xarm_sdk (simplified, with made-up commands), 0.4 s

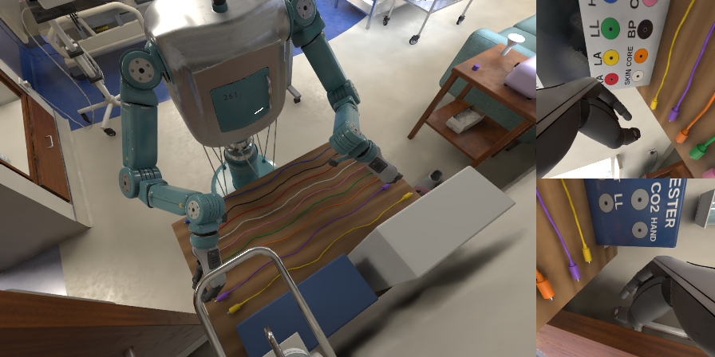R 571 -368 911, 10 -68 -73, 99 12 3, 8, tips 15 30 124, 16 62 125, 6 44 74. L 563 279 915, -2 72 -69, -100 -4 -1, 8, tips 15 -30 124, 15 -62 125, 6 -44 75. Base. Camera 728 -239 1582, -45 24 -86, 51 86 -3
right.set_servo_cartesian([570.7, -368.2, 910.5, 177.7, 43.4, 95.1])
right.set_gripper_position(72)
right.move_thumb(15.4, 30.1, 123.8)
right.move_index(15.9, 62.4, 124.9)
right.move_middle(6.2, 44.1, 73.9)
left.set_servo_cartesian([563.0, 278.8, 914.7, -179.0, 46.4, -87.0])
left.set_gripper_position(71)
left.move_thumb(15.3, -29.7, 124.1)
left.move_index(15.4, -61.7, 124.8)
left.move_middle(6.2, -43.6, 74.7)
base.move(0.0, 0.0, 0.0)

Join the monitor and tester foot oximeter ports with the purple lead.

right.set_servo_cartesian([592.2, -308.4, 906.5, 180.1, 54.1, 95.1])
right.set_gripper_position(95)
right.move_thumb(15.4, 28.2, 124.3)
right.move_index(15.5, 64.6, 125.2)
right.move_middle(6.2, 44.2, 74.2)
left.set_servo_cartesian([575.5, 273.1, 900.6, -180.0, 54.6, -87.7])
left.set_gripper_position(88)
left.move_thumb(14.6, -29.1, 124.2)
left.move_index(14.9, -64.4, 125.1)
left.move_middle(6.1, -43.8, 74.2)
base.move(-0.2, 0.2, 0.0)
